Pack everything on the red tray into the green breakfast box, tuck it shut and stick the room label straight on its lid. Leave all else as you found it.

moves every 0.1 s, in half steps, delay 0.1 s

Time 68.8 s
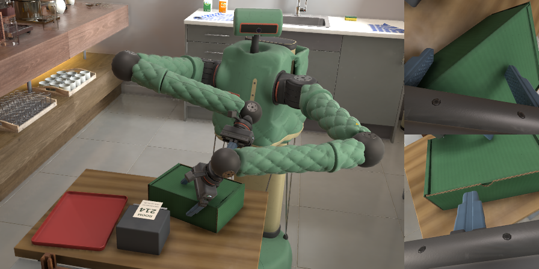C524 R523687618457556429415500552000e431624693 L491703579447578533481451585107e638664605

R494496496503496503500 L498498501
R486496491505492507500 L496488500
R474494482508484510500 L495466498
R467494474510478515500 L496446500
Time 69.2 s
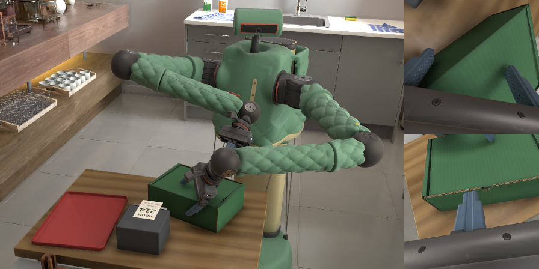C524 R521687615459556429412495547000e429622695 L491701578448579533481452585106e638663605

R458492469513474518500 L500434500496504501500
R457492467513472518500e471484530 L503434501493508505460e489478498
R457492465513470518500e473484530 L507446502490514506460
R457492465513470518500e474490527 L514462503487522509460
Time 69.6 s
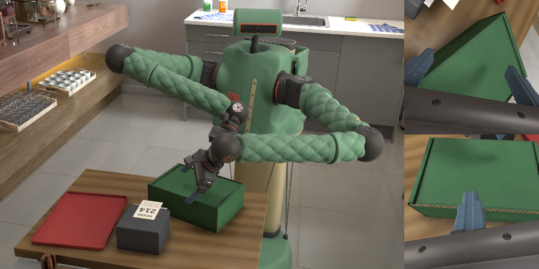C524 R512686608465558426406478527000e423617702 L491688578447579532487455588089e638657605

R455494466514472520500e475492525 L519476504483526513460
R455494468514472520500e481492522 L520484503482528513460
R455492466514472520500e481492522 L523482504480528514460
R455494468513472518500e484496519 L522484507479528512460
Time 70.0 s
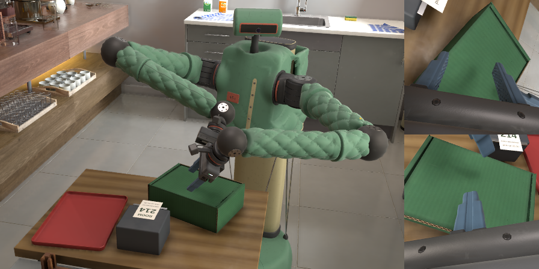C524 R503686601471561426407464507000e419614707 L495685578447578533507465593066e641658606

R455494466513472518500e487494516 L524484506479530512460
R455494466513470518500 L526486505480530514460
R455494466514470520500 L525486503480530514471
R455494468514472520500 L525486503482528513500
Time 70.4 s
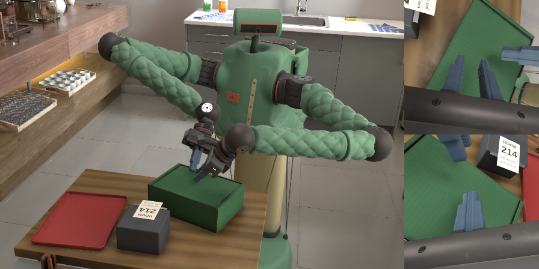C524 R493685592478566428415451481000e415610713 L501682578446577533533484593012e647660607

R456494470513472518500e500494504 L523486504481526512500
R455494468514470520540 L524486506481526512500
R458496469514472520500 L516490507487520509500
R455498468514472520500 L512492504491514505500
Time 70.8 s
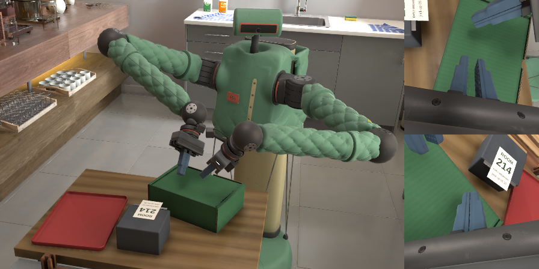C524 R484685585483570431429443459021e415607715 L506680579445577533549498587012e651662608

R455500468513472518500
R456502470514470520500e509506486 L501496502498502501500
R459504471514470520500e512508482
R463506471514472520500e513514478
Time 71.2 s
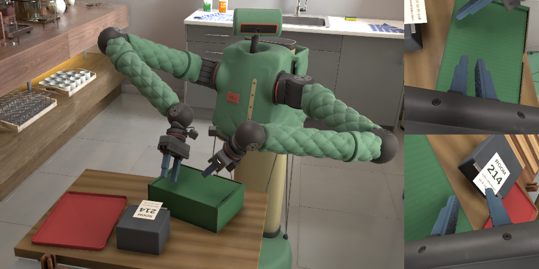C524 R475686577487575436449439439040e415606715 L506680579445577533552500585012e651662608

R464514473514472520500e511526472
R468518474513472518500e512530470
R472524477513474518500e513532467
R474524478511474517500e513534467
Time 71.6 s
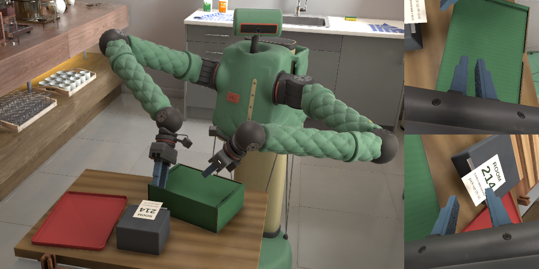C524 R468690571488580441471441425040e417609712 L506680579445577533552500585012e651662608

R483518485509480513500
R489512494505488509500 L500496504
R497502499
R498498501501498502500
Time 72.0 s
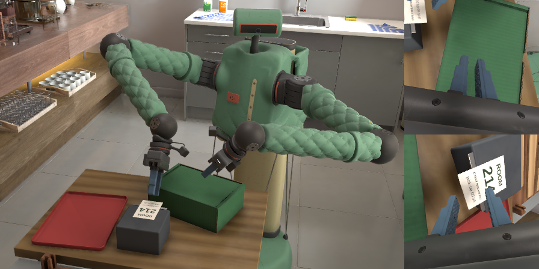C524 R465694568489582444483443420040e418611710 L506680579445577533552500585012e651662609

hold
hold
R498502501492500501500
R499510496488500502500
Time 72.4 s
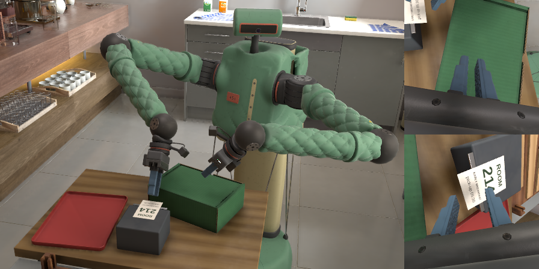C524 R465694568488581443484441421040e418611709 L506680579445577533552500585012e651662608

R495522487490500502500
R496532478494500500500
R493528477
R495516481
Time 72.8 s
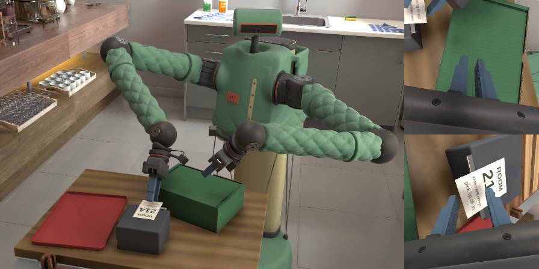C524 R465699564488578439484438423040e418614708 L506680579445577533552500585012e651662608

R496494489
R499482496
R497476499
R498480501
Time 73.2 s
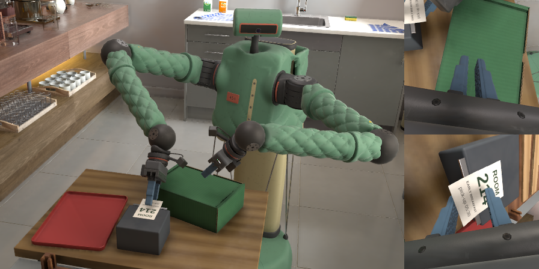C524 R464698561488578439484438424040e419616706 L506679579445577533552500585012e651662609

hold
R501494502
hold
R500496504500500500460
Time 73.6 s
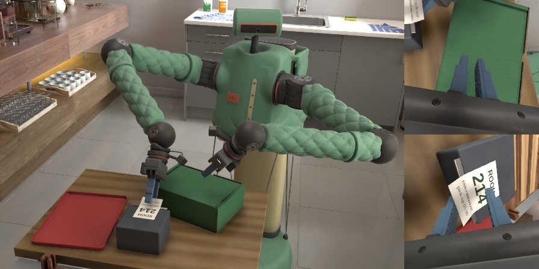C524 R464697561488578439484438423040e420615706 L506680579445577533552500585012e651662609

R500496504
hold
hold
hold
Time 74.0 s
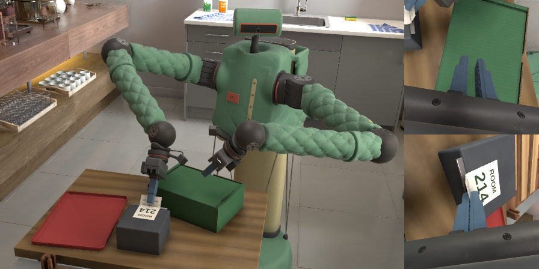C524 R464697562488578439484438423000e419615706 L507679579445577533552500585012e651662609

hold
hold
hold
hold
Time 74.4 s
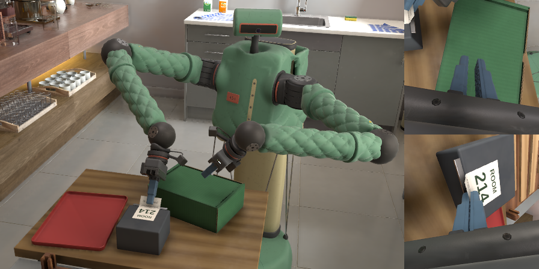C524 R464697561488578439484438423000e420615706 L506680579445577533552500585012e651662608

R500490506
R500484506
R502472510e508498493
R503460514498502501500
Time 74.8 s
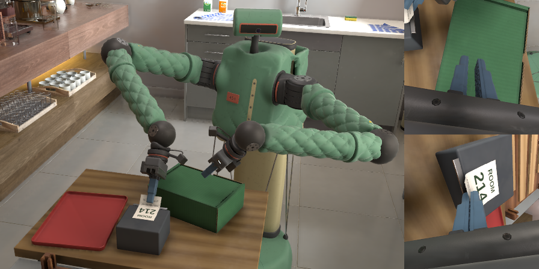C524 R464696561488578439484438423000e419615706 L506680579445577533552500585012e651662609

R509446522494504502500
R518444530493506503500
R535446542487512505500
R555456554479518508500
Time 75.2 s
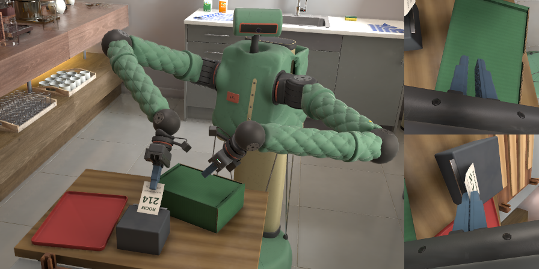C524 R468684567483574435482433428000e420605711 L506680579445577533552500585012e651662609

R571468563476520509500
R580478568476520509500e539470485
R580490570476522509500e546478476 L501500502
R578496569478520509500e550486468 L503506501
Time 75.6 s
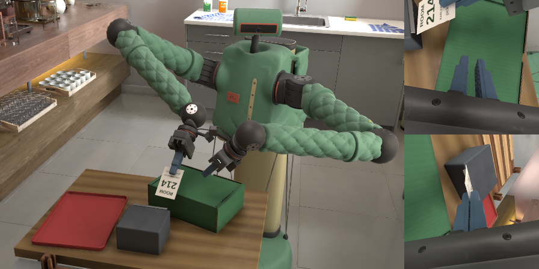C524 R484679581468560427478420445000e427596711 L507680579445577533552500585012e651662609

R575502568479520508500e551494461 L506520500
R571502563479518508500e554498458 L510528498
R555504549485514506500e547504461 L510530498
R534504532491510504500 L508522499
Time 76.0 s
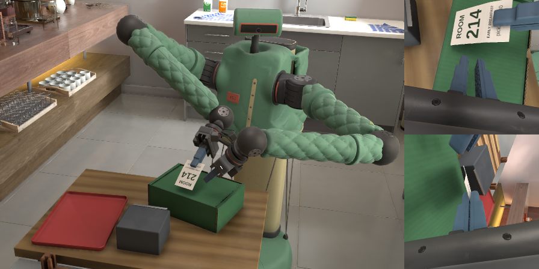C524 R499680593456547424476412459000e437592705 L509685578445577533552500585012e653664609

R513500518 L503510501
R504500509
L499496503500500500500
hold
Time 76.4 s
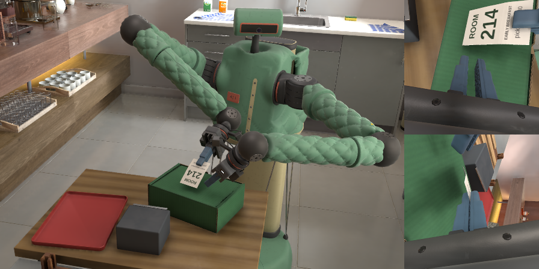C524 R501681595454546424476411461000e439592704 L509687578445577533552500585012e653665609

hold
hold
hold
R501496502 L499494503
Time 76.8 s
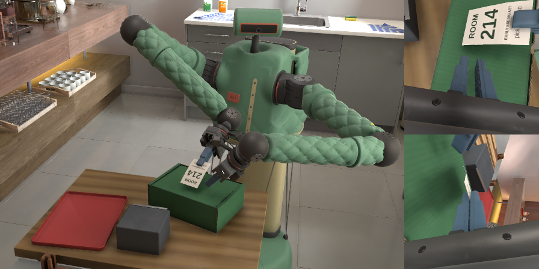C524 R501681595454546424476411461000e439592704 L509687577445576533552500585012e654665609

hold
hold
hold
R500506504 L498496505
R498516507 L494498507
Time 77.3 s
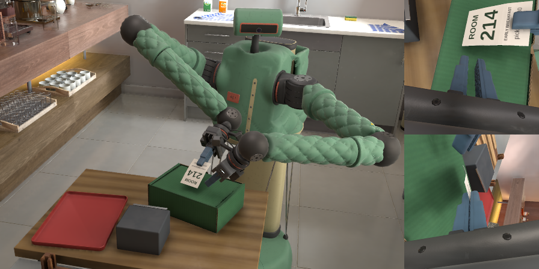C524 R501681595454546424476411461000e439593703 L509687577445577533552500585012e654665609

R500526511499498503500 L480500514
R501530513499496503500 L464504524
R503534514 L449506535500498500500
R504530511 L445510536
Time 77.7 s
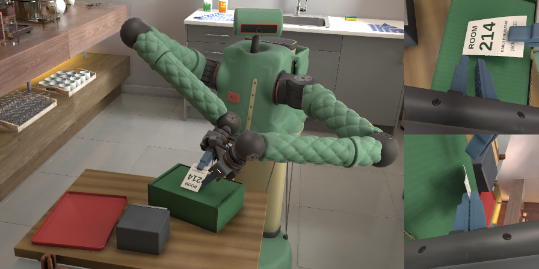C524 R501687596455545423478411461000e438596702 L504688581445577533552500585012e649665608

R504526511e507522480 L452516531
R504520511 L463524525
R503510507 L480524516
L490524512
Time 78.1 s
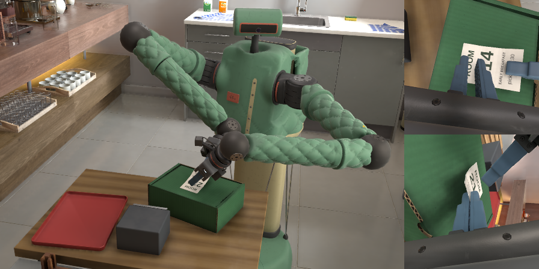C524 R502693598455545423477411461000e440598699 L495693586445577533551500586012e644667607

L496518506
L497510503
hold
R500498504 L499504503
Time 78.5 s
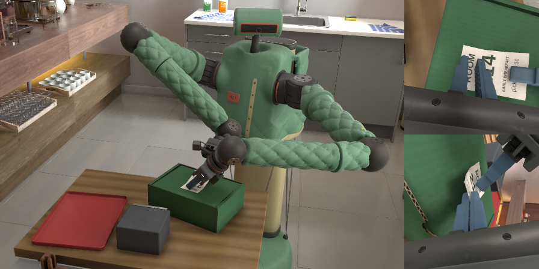C524 R502693598455545423477411461000e439598699 L495695587444576533551500586012e644669607

hold
hold
R500496504500500500512
hold
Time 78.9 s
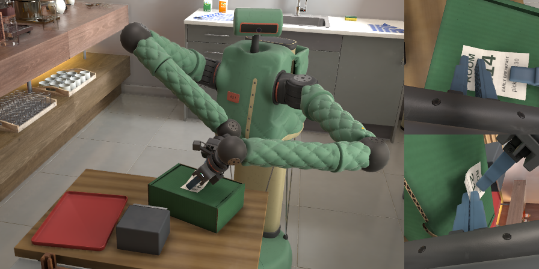C524 R502693598455545423477411461000e439599699 L495695587444576533551500586012e644669607

hold
hold
hold
R504492511
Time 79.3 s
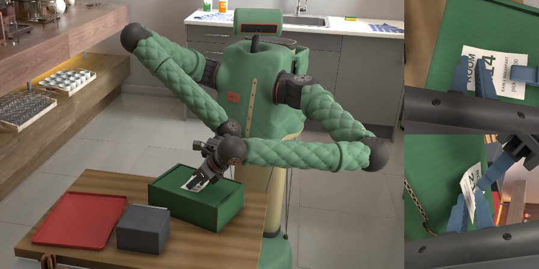C524 R502693598455545423477411461012e439598699 L495695587444576533551500586012e644669607

R510486522
R518476536 L499500503
R524470545499502498540 L500496504
R524468551498506490540e499488509 L506490515e497494499
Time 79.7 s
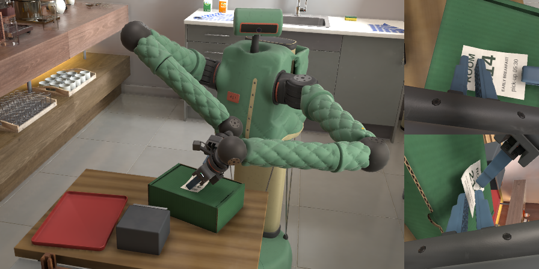C524 R505691602455545423477411461012e440597700 L495695587444576533551500586012e644669607

R519468550497512482540 L513484529
R512468547498516477540 L523484543
R508470544496518474527 L528492551
R505474541495518470500 L524502540
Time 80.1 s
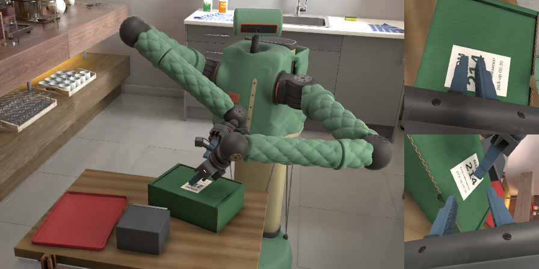C524 R509684613455550426462414465054e436594705 L498694593445577533551500586012e650667608

R507474540495518470500 L514510527
R505476541497518471500e472516511 L505512513
R507474540497518471500e475514512 L500510506
R507472540495518470500e473516513
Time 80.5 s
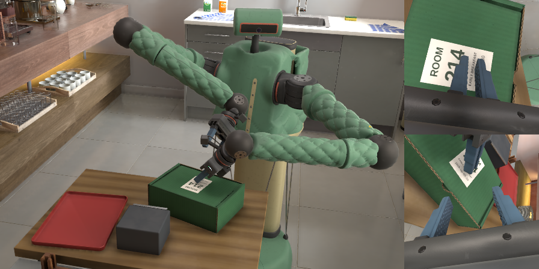C524 R510679621457557431440424474060e429596709 L501696597444576533551500586012e653668609

R507474540496518472500
R505480530498514477500
R504486522498512484500
R503490514
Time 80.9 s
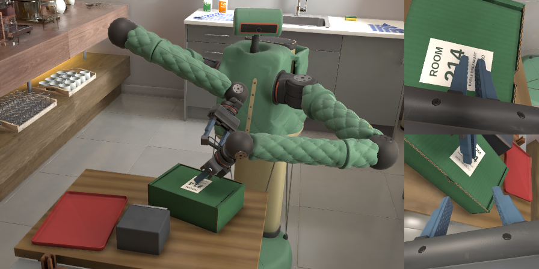C524 R512675628460564434425436484060e425597712 L501696597444576533551501586012e653668609

R500494506499502498500
hold
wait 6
L499498503
L503490501
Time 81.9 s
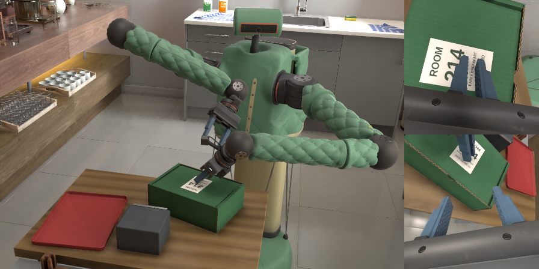C524 R512674628460564434423437485060e425597712 L501696597444576533551501586012e653668609

L511472496
L522454490499500498540
L538442483500500500540
L551438476500500500540
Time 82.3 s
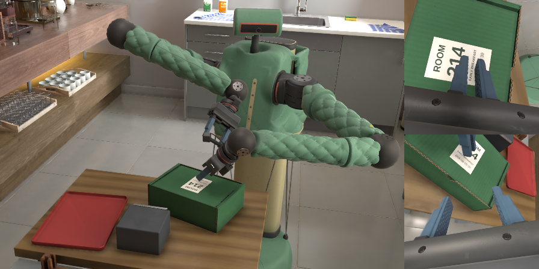C524 R512674628460564434423437485060e425597712 L504690595445577533551500586029e656666610

L558434471500500500521e527478509
R499498503 L559434469
L559436469
L552440474
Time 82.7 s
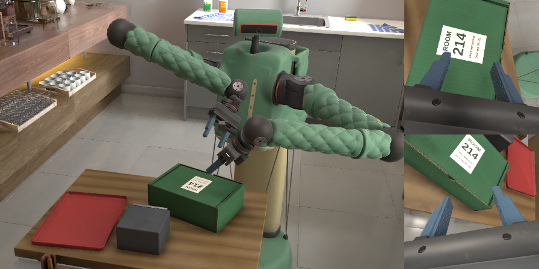C524 R512674628460564434423437485060e424598712 L516677589444576533551500586061e663661613

L542454480
L527468487
L511484496
L503492501
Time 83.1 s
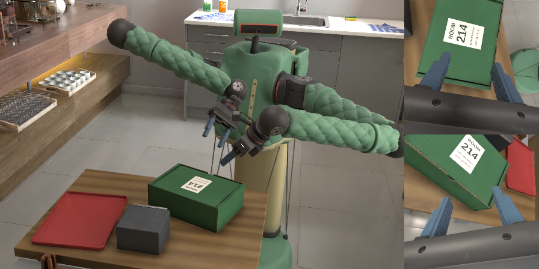C524 R512674628460564434423437485060e424598712 L524669584445576533551500586061e666659614

hold
hold
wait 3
L497498503
hold
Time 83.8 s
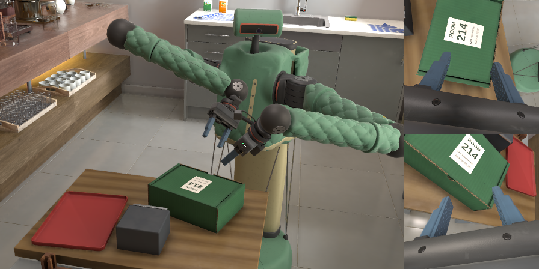C524 R512674628460564434423437485060e424598712 L524668584445576533551500586061e666659614

hold
hold
hold
hold
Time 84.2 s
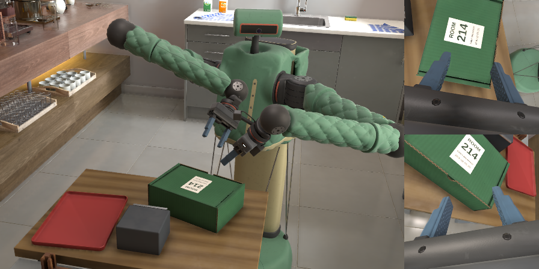C524 R512674628460564434423437485060e424598712 L524669584445576533551500586061e666659614

hold
hold
hold
hold
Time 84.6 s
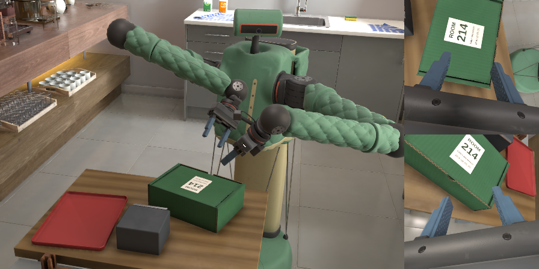C524 R512674628460564434423437485060e424598712 L524668584445576533551500586061e666659614

done
